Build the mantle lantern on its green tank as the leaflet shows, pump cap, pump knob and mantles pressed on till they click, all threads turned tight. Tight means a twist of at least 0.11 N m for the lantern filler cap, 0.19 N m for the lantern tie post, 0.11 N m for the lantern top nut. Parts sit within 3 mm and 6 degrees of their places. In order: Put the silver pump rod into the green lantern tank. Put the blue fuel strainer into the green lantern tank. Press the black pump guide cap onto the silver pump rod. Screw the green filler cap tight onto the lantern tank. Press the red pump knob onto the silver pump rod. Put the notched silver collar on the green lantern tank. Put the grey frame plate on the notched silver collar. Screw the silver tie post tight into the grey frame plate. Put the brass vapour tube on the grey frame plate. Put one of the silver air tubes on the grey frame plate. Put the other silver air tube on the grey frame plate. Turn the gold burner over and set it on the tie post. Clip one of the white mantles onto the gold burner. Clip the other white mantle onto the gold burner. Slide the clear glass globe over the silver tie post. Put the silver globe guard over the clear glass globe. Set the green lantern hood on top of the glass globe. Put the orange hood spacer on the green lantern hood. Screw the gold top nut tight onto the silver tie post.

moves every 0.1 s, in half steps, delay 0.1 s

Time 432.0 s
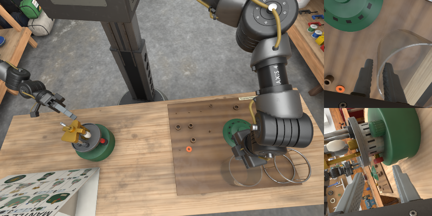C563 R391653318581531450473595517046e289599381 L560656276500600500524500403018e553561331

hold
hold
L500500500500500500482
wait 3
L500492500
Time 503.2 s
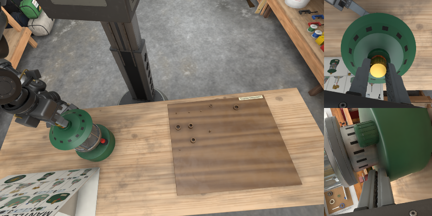C563 R405663309581530450475595515003e303609373 L411612294500600500599500484025e458505320

L499500503502500499509
hold
hold
hold
hold
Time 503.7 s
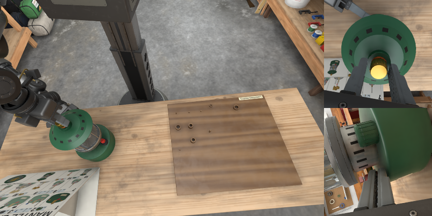C563 R405663309581530450475596515003e303609373 L411612294501600500599499483034e458505320

L501500497500482500500
L501500497500438500500
L500500500500400500500
L500502500500382500500
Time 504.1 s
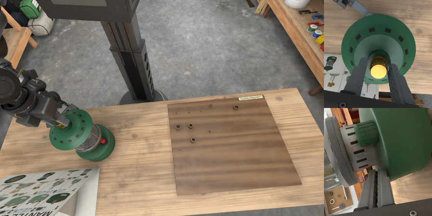C563 R405663309581530450475596515003e303609373 L411611294501600500600499501034e459506319

L500502500500380500500
L500502500500378500500
L500500500500378500500
L499500498499378498500
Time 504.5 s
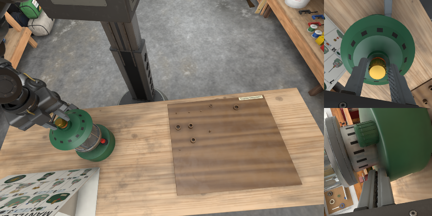C563 R405663309581530450475595515003e303609373 L411612294500600501567500575034e463511315

L499500498499380498500
L500500500500380500500
L500500500500380500500
L500502500500378500500e507522490
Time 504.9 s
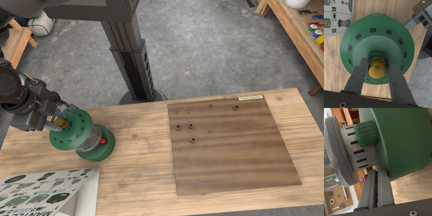C563 R405663309581530450475596515003e303609373 L411611294500600500488500599034e466517312

L499500498499380498500
L500500500499382498500
L500500500500380500500e503510497
L502502499500380500500e502504499
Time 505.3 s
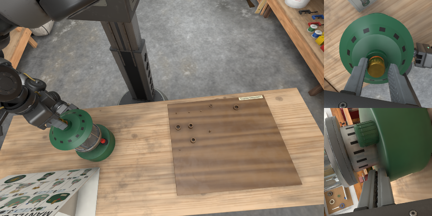C563 R405663309581530450475595515003e303609373 L411611294500600500418500557034e467522310

L501500497500380500500e496496502
L500500500500380500500
L499500498500380500500e496496502
L499502498502378499500
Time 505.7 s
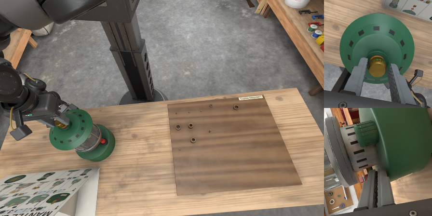C563 R405663309581530450475595515003e303609373 L411611294500600499403500476034e468522310

L499500498500380500500e496496502
L500502500500380500500e498498501
L502500499499380498500e497492503
L500500500502378499500e498500501
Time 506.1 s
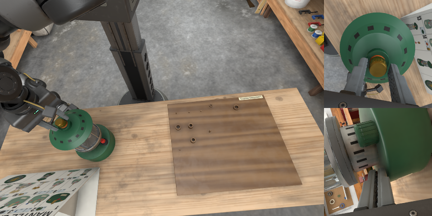C563 R405663309581530450475596515003e303609373 L411612294500600499453499412034e467522310

L499500498500396500500e500500500
L501500497500440500500
L502500499
hold
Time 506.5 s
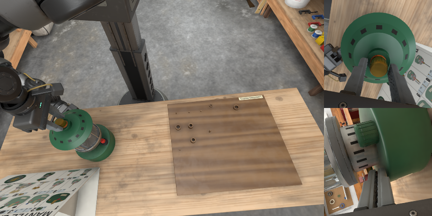C563 R405663309581530450475596515003e303609373 L411612294500600500519500402034e467522310

hold
L500500500500500500466
hold
hold
hold
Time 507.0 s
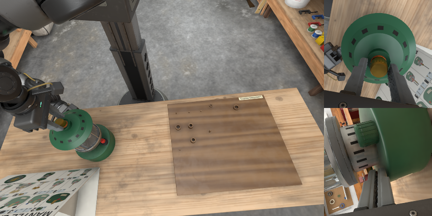C563 R405663309581530450475596515003e303609373 L411611294500600500521500402031e467522310

hold
hold
L500502500500504500500
L500502500500538500500
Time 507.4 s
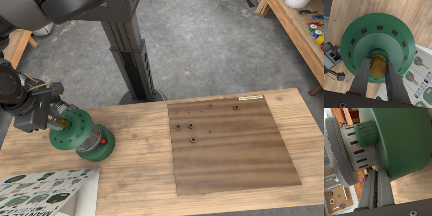C563 R405663309581530450475596515003e303609373 L411611294500600500521500402025e467522310

L499502503500582500500e493476510
L498502501500612500500
L498502501500620500500
L498502501500622500500
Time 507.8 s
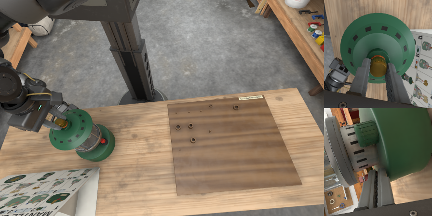C563 R405663309581530450475595515003e303609373 L411611294500600500474500403025e466518312

L498502501500622500500
L498502501500622500500e487472515
L498502501500620500500
L498502501500622500500
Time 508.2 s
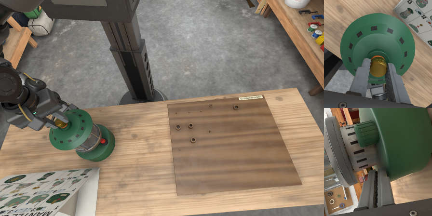C563 R405663309581530450474595515003e303609373 L411612294500600499410500456025e464514314

L497502499500622500500e493488508
L497502499500622500500e497496503
L497502499500622500500e498498501
L496502500502620499500e500502500
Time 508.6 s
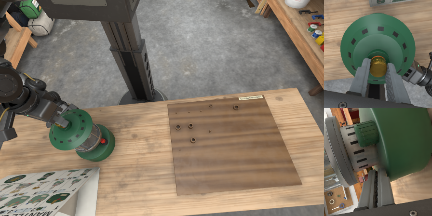C563 R405663309581530450474595515003e303609373 L412612294500600499408500538025e463510316

L496502500502622499500e500502500
L496502500501622502500e498500501
L496502500501622502500e500500500
L496502502501622502500e500500500
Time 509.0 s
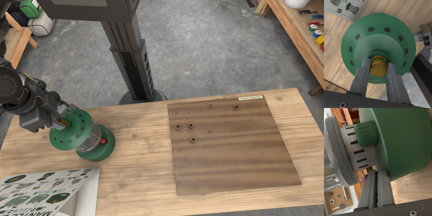C563 R405663309581530450474595515003e303609373 L412612294500600500467500594025e462510316

L496502502501620502500e501502497
L496502502503622501500e501504497
L496502502503622501500e499504498
L496502502503620501500e499504498
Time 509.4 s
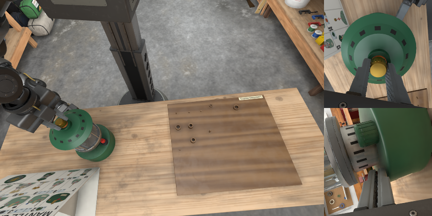C563 R405663309581530450474595515003e303609373 L412612294500600499549500587025e462510316

L496502502503620501500
L496502502503620501500
L496502502500618500500
L496500502500584500500
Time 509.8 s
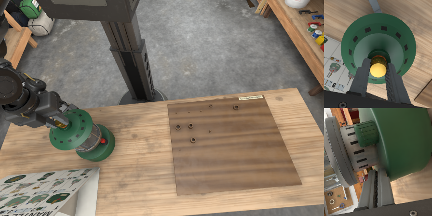C563 R405663309581530450474595515003e303609373 L412612294500600500598500522025e461508317

L496500502500538500500
L499500503
hold
hold
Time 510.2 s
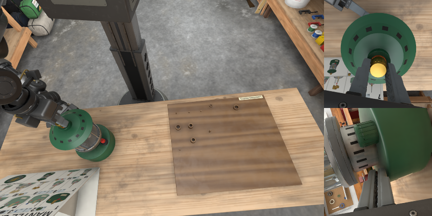C563 R405663309581530450475595515003e303609373 L412612294500600500599500483025e459506319

hold
L499500503502498499510
L499500503502498499509
hold
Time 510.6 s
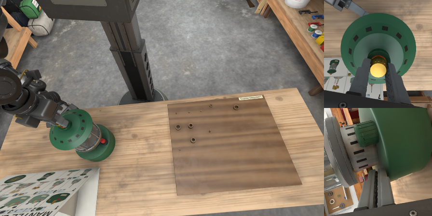C563 R405663309581530450475595515003e303609373 L412612294500600500599500484025e459506319

hold
L499500498500498500500
L499500498500466500500
L499502498500420500500
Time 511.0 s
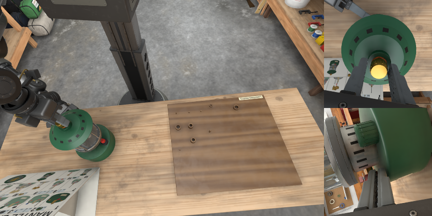C563 R405663309581530450475596515003e303609373 L411612294501600500599500486034e459506319

L500502500500388500500
L502502499500380500500
L502500499500378500500
L499500498500380500500
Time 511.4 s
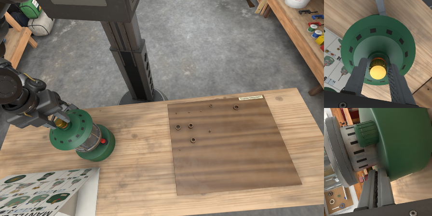C563 R405663309581530450475595515003e303609373 L411612294500600501582500558034e462511316

L500500500499380498500
L500500500499380498500
L500500500500380500500e510522489
L499500498500382500500
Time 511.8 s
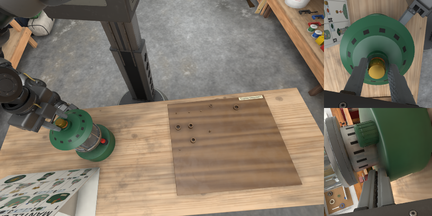C563 R405663309581530450475595515003e303609373 L411612294500600500510500599034e465516313

L500502500500382500500
L500502500499378498500
L500502500499378498500e504520494
L499500498500380500500e499506498
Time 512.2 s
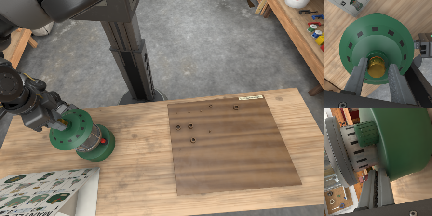C563 R405663309581530450475595515003e303609373 L411612294500600500433500574034e467521310

L500500500500380500500
L500500500500380500500e498498501
L500502500500380500500e495496503
L499500498500380500500e493494503
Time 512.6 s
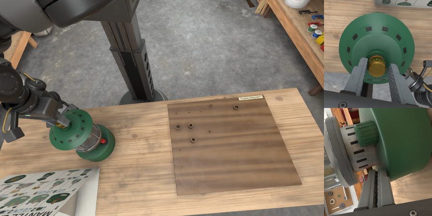C563 R405663309581530450475596515003e303609373 L411612294500600500400500499034e468523310

L500500500502380499500e498500501
L501500497500378500500e498498501
L501500497500378500500e498498501
L502500499500380500500e497502499
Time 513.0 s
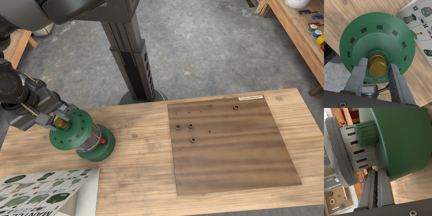C563 R405663309581530450475596515003e303609373 L411612294500600499435499424034e467522310

L500500500502380499500e498500501
L500500500502382499500e499506498
L500500500500414500500
L502500499500458500500
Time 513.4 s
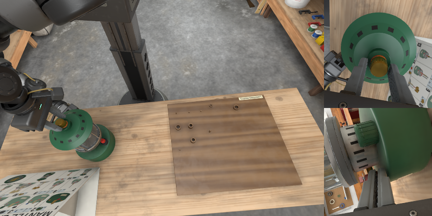C563 R405663309581530450475596515003e303609373 L411612294500600500511500401034e467522310

hold
hold
hold
L499500498500500500466
hold
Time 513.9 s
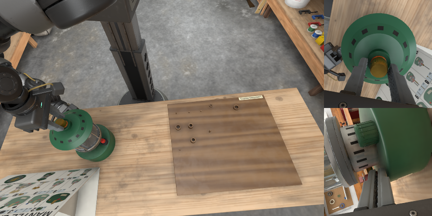C563 R405663309581530450475596515003e303609373 L411612294500600500520500402034e468523310

hold
hold
L499502503500514500500
L499502503500554500500
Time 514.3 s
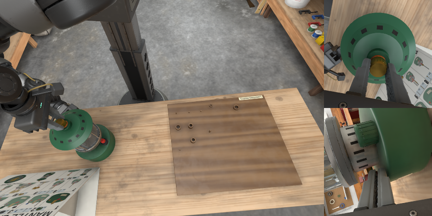C563 R405663309581530450475596515003e303609373 L411612294500600500520500402025e467523310

L499502503500594500500e492474510
L498502501500616500500
L498502501500618500500
L498502501500618500500
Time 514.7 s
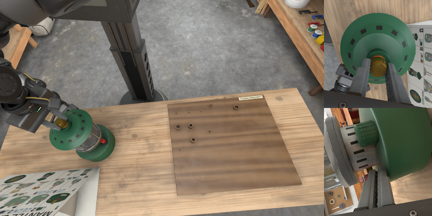C563 R405663309581530450475595515003e303609373 L411612294500600500458500409025e466520311

L498502501500618500500
L498502501501618502500e489470514
L498502501501618502500
L497502499501618502500
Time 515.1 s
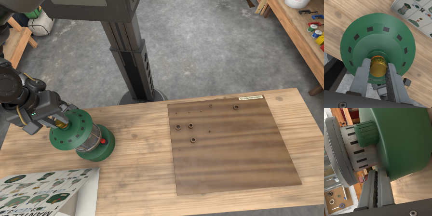C563 R405663309581530450474595515003e303609373 L411612294500600500405500469025e464515314

L497502499500616500500
L497502499501618502500e494488507
L496502500501616502500e502502499
L496502500501616502500
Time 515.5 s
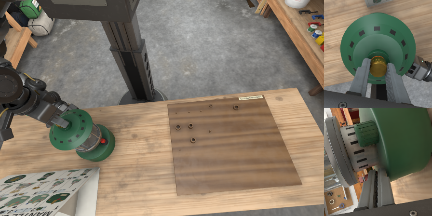C563 R405663309581530450474595515003e303609373 L412612294500600500412500548025e462510316

L496502500501618502500e502502499
L496502500501618502500e503504497
L496500500501616502500e503504497
L495500503501616502500e501504497
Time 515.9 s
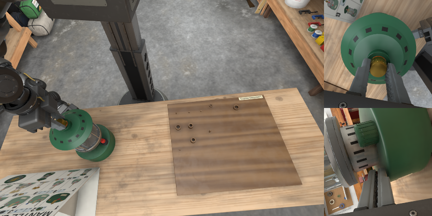C563 R405663309581530450474595515003e303609373 L412612294500600499475501597025e462510316

L495500503503616501500
L495502503503616501500e500502500
L496502502503616501500e503506497
L496502502503618501500e501504497
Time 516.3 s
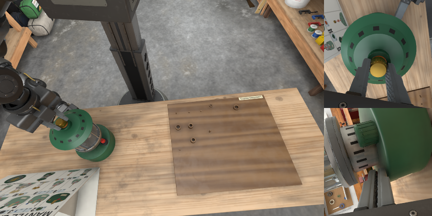C563 R405663309581530450474595515003e303609373 L412612294500600499553500585025e462510316

L496502502503618501500
L495502503503618501500
L499500503500606500500
L499500498500564500500
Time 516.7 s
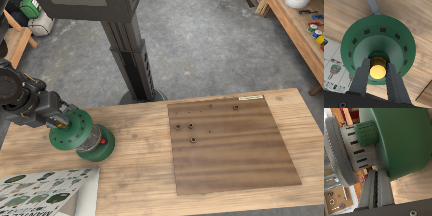C563 R405663309581530450475595515003e303609373 L411612294500600500598500520025e461509317

L499500498
L499500498500506500500
hold
hold
L499500498500516500500
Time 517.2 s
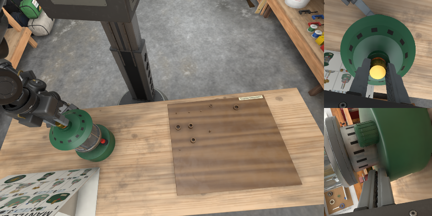C563 R405663309581530450475595515003e303609373 L412612294500600500600500502025e460507318

L499500498500534500500
L497500499500534500500
hold
hold
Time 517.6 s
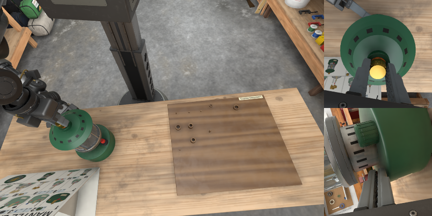C563 R405663309581530450475595515003e303609373 L412612294501600500599499486025e459506319

R486490509 L497500499500502500512
R472474520 L497496499
R450460530501500502500 L497480499
R437456540 L503460503
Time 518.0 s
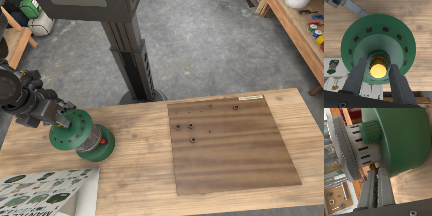C563 R401659311581531450474595516004e300607375 L411612294501600500599500484037e458506319

R436460543e439454539 L527450510
R442464537e448458535 L553450515
R458472528 L583460521
R473482519 L599470523501500502500
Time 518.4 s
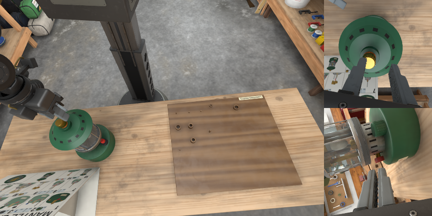C563 R388652319581531450473595516004e288598382 L418602296501600500599499484037e464499322

R487490510 L601474524e588456515
L590478523e568456524
R498500501 L574480521e549458530
L558484520e532464531
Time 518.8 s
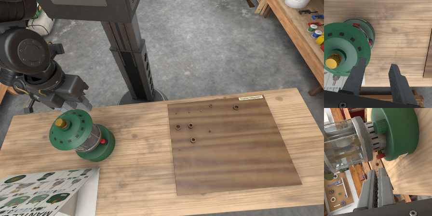C563 R386650321581531450473595516004e284595385 L437597301499600500599501484037e481489325

L543488513e518468529
L533492509e508474523
L520496504
hold
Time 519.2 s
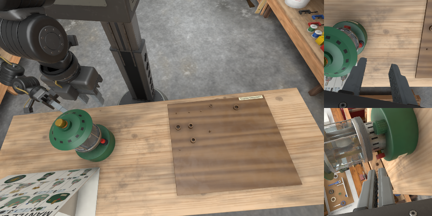C563 R386650321581531450473595516004e284595385 L445595303500600500599500484037e486483331

L502500499
hold
hold
hold
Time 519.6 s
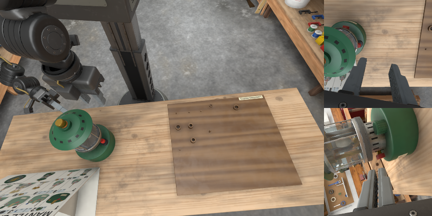C563 R386650321581531450473595516004e284595385 L446595303500600500599500484037e487482331

hold
hold
hold
hold
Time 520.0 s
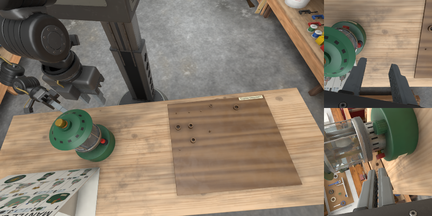C563 R386650321581531450473595516004e284595385 L446595303500600500599500484037e487482331

hold
hold
hold
